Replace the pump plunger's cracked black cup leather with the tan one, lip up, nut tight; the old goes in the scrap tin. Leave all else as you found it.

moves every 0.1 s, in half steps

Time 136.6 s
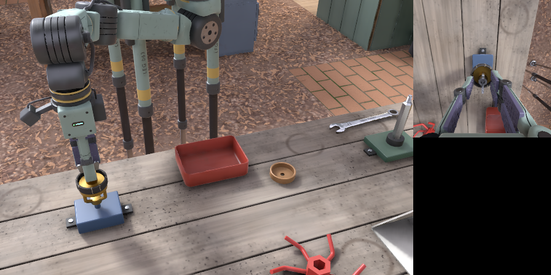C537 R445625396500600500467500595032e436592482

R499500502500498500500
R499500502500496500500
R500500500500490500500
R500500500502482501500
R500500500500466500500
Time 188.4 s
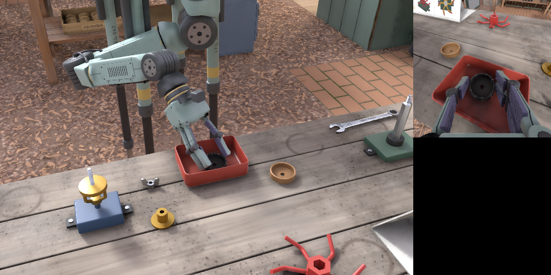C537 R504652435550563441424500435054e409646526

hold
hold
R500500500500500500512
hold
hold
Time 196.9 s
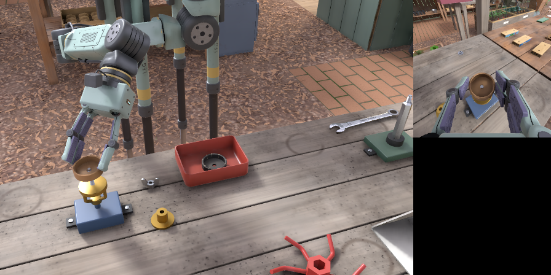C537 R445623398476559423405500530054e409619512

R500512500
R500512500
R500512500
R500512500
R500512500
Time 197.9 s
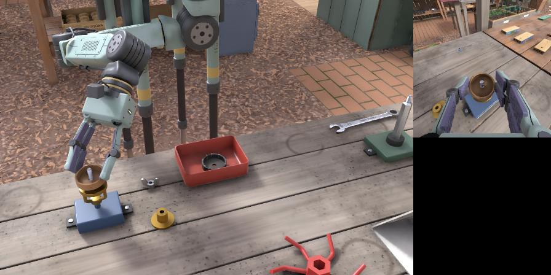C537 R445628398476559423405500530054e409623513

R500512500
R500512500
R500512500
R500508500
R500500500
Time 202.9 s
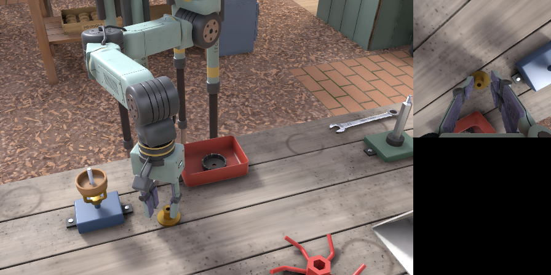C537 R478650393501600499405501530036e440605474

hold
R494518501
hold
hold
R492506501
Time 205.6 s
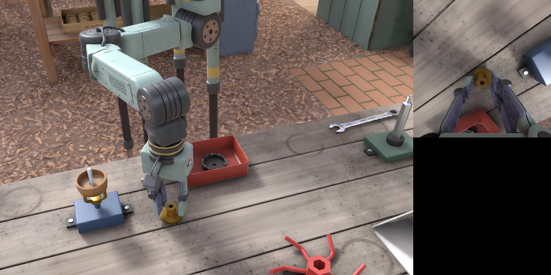C537 R482653397500600500405500530032e438606475

hold
hold
hold
hold
hold
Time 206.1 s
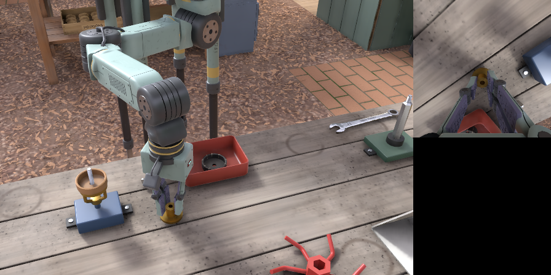C537 R482653397500600500405500530020e438606475

hold
R500492500
R500478500
R496456499500494500500
R488438499500482500500
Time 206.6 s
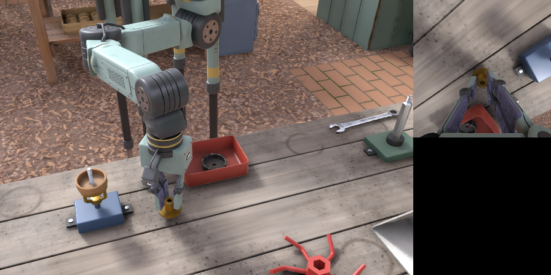C537 R481647397500600500404500527019e439604475

R480430500500472500500
R473436500500464500500e503452512
R466442500500460500500e501452516
R461448499500462500500e500470510
R458450500500462500500
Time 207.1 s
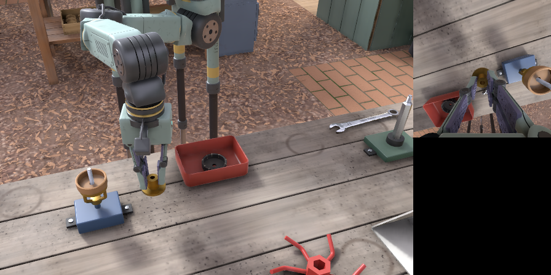C537 R473631397500600500400500496019e440594478

R457454498500460500500
R454456499500460500500
R452458498500460500500
R450462498500460500500
R450464498499460502500
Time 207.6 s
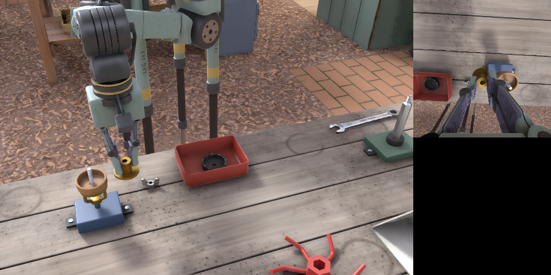C537 R461621397501600500408501461019e440590479

R451468499499464502500
R454472499500466500500
R454480499502470501500
R457486498502474501500
R461496499499480502500
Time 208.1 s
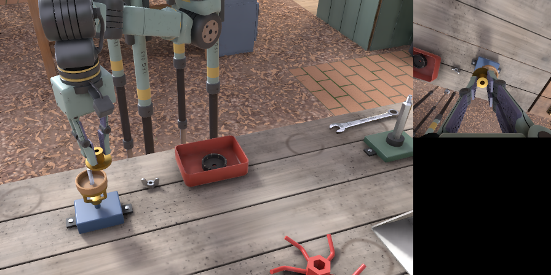C537 R449615396500600500422500438019e441588480

R466506500500486500500
R476514500500492500500
R488516499500496500500
R497512500
hold
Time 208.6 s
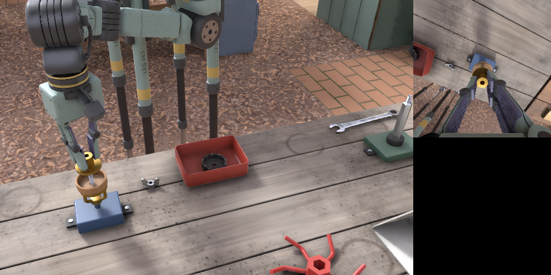C537 R445618396500600500425500434019e438589481

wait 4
R500500500
R500506500
R500510500
R500512500
R500510500
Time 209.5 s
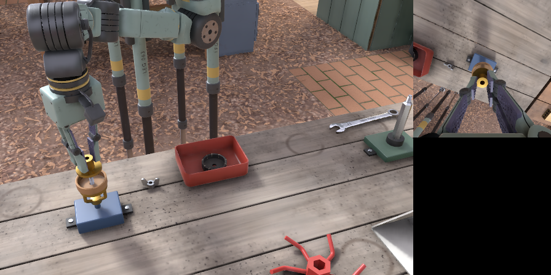C537 R445620396500600500425500434019e438590481

R500510500
R500512500
R500512500
R500510500
R500510500
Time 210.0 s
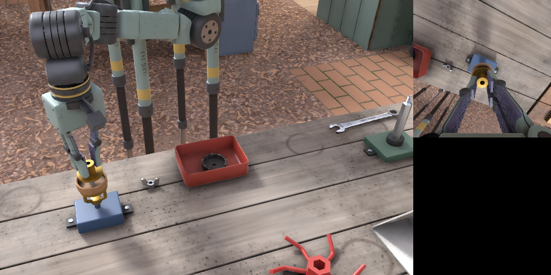C537 R445623396500600500425500434019e436592481

R500512500
R500512500
R500510500
R500510500
R500510500
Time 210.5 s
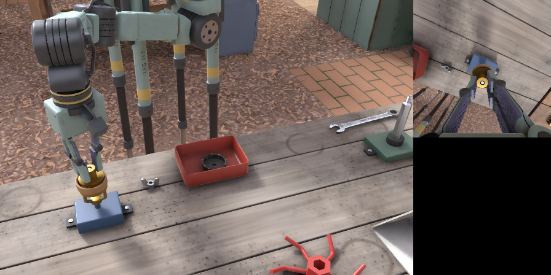C537 R445626396500600500425500434019e435593482

R500512500
R500512500
R500510500
R500508500
hold
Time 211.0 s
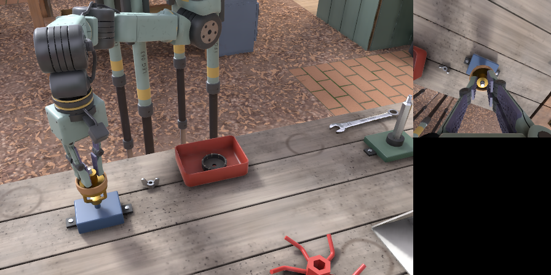C537 R445629396500600500425500434019e434594482

R500500500
hold
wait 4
R500500500500500500516
hold
hold
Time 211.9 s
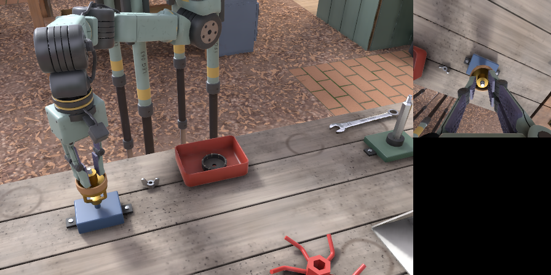C537 R445629396500600500425500434028e434594482

hold
hold
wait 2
R500490500
R500476500
R505462504500496500500
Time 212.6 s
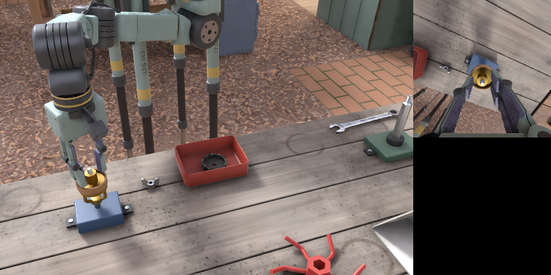C537 R445626396500600500425500434036e435593482

R512456511500490500500
R522464524500480500500
R533480533500472500500
R539502538502466501500
R544514539500462500500
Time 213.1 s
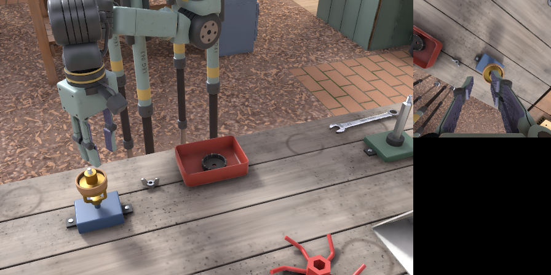C537 R452620402499600500439499421036e433590485

R544526539501462498500e475496529
R541532539501462498500e475496529
R539536538503462500500
R537540534501462498500
R532544531501462498500
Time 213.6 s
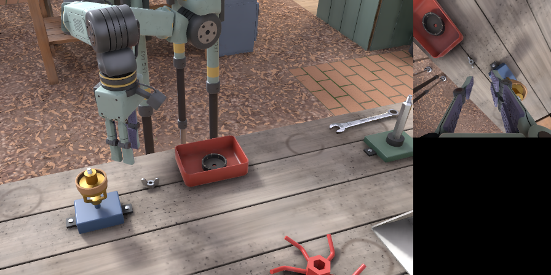C537 R462628412499600500469500405036e426592491

R529546528501462498500
R526548526500464500500e485518511
R522546521500468500500e489500515
R516544516501476498500e492500511
R512546511501482498500e492514504
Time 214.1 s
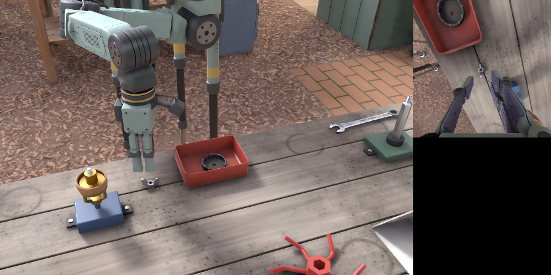C537 R468640418500600500498500400036e423595494

R506540505500490500500e493516503
R502528501
R500514500
hold
hold
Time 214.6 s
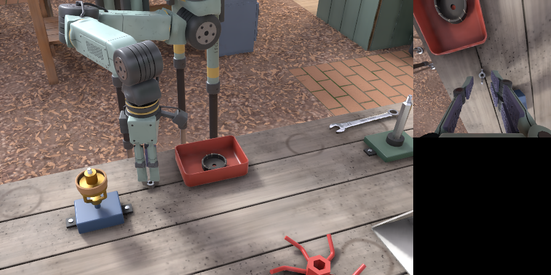C537 R469646419500600500503500400036e422598495

hold
R499508502
R499518502
R497530500500502500500
R498536499
R500534500501502498500
